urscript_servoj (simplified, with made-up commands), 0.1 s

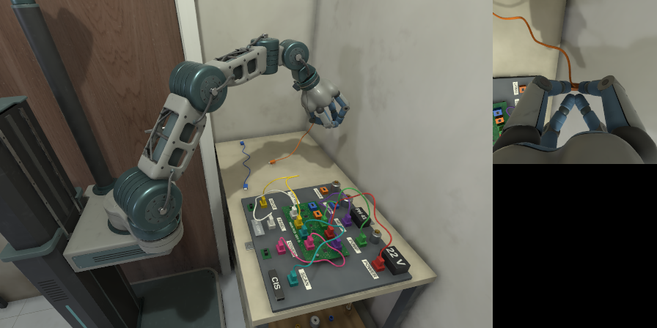R joints 57 -90 33 60 32 52 34, 703 73 213, 59 -1 -81, 68 -53 51, 11, tips 0 -20 156, 19 0 156, 0 10 152, -10 0 152. Torso joints 540. Base. Camera 295 -598 562, 14 82 -56, 98 -20 -5
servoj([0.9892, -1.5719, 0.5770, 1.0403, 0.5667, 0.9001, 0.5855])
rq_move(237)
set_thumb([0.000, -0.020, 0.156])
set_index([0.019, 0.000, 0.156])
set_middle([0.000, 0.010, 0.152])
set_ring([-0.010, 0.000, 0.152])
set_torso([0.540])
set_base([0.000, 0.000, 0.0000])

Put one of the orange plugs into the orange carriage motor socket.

servoj([1.1369, -1.6806, 0.6145, 1.0213, 0.5033, 0.9054, 0.9488])
rq_move(255)
set_thumb([0.000, -0.010, 0.152])
set_index([0.003, 0.001, 0.147])
set_middle([0.000, 0.004, 0.149])
set_ring([-0.003, 0.000, 0.148])
set_torso([0.541])
set_base([0.000, 0.000, -0.0002])
